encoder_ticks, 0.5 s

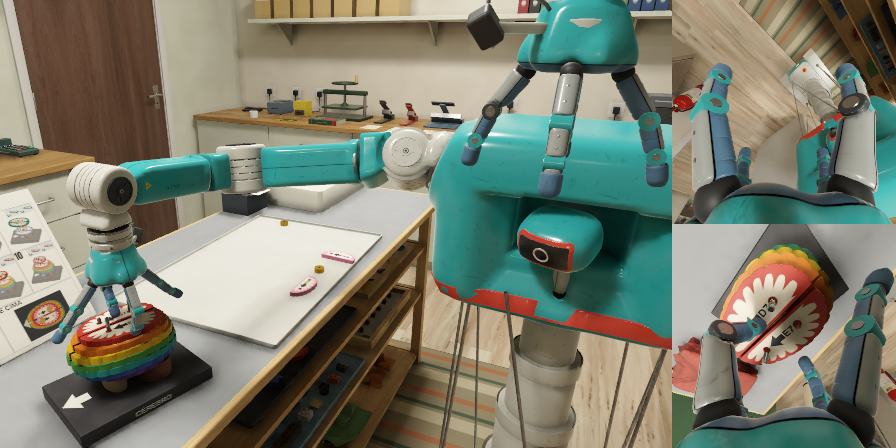R joints 32 80 -20 78 -98 97 107, 427 -594 147, 0 -1 -100, 28 96 -1, 55, tips 0 -34 123, 93 0 112, 0 34 123, -94 0 110. L joints 123 19 -62 55 -69 114 -20, 418 -18 457, 0 0 -100, 0 -100 0, 126, tips 0 73 123, 73 0 123, 0 -73 123, -73 0 123. Torso joints 414. Base. Camera 865 -6 550, -84 -42 -35, -45 89 1
2415,2960,1817,2933,933,3153,3268,55,0,-34,123,93,0,112,0,34,123,-94,0,110,3451,2268,1342,2671,1267,3347,1823,126,0,73,123,73,0,123,0,-73,123,-73,0,123,414,0,0,2048

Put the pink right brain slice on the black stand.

2422,2991,1832,2944,958,3181,3265,47,0,-28,122,96,0,108,0,26,121,-96,0,109,3452,2268,1342,2672,1267,3347,1824,126,0,73,123,73,0,123,0,-73,123,-73,0,123,414,0,0,2048
